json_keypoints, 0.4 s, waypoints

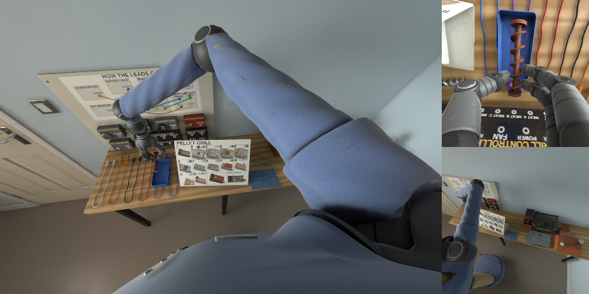R 721 236 108, -4 0 -100, 11 99 -1, 18, tips 0 -21 176, 15 21 177, -15 20 177. Base. Head -14 52. Camera 132 -20 852, 60 -15 -79, -25 -97 0
{"arm": {"points": [726.5, 235.7, 227.8, 719.2, 216.4, 108.0, 723.3, 254.6, 107.8], "thumb": [0.0, -20.5, 175.7], "index": [15.2, 20.6, 177.4], "middle": [-15.2, 20.2, 177.4]}, "base": [0.0, 0.0, 0.000], "head": [-0.251, 0.901]}

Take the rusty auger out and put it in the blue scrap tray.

{"arm": {"points": [725.4, 233.9, 145.2, 719.6, 222.5, 25.3, 722.1, 245.9, 25.3], "thumb": [0.0, 11.6, 159.7], "index": [15.2, -5.3, 166.1], "middle": [-15.2, -6.1, 166.1]}, "base": [0.0, 0.2, 0.000]}
